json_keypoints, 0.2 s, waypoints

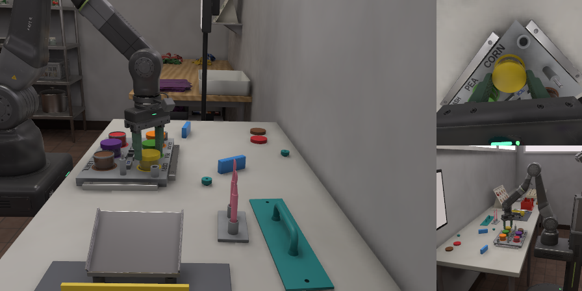R 431 -59 926, 0 0 -100, -69 -73 0, 58. Base. Camera 558 -971 1268, 6 94 -33, 100 -5 4
{"arm": {"points": [430.5, -59.8, 1046.1, 457.4, -31.1, 926.3, 403.9, -87.8, 926.0]}, "base": [0.0, 0.0, 0.000]}

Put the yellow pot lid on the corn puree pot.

{"arm": {"points": [430.3, -59.7, 1044.6, 460.7, -27.2, 924.6, 399.7, -91.9, 924.6]}}
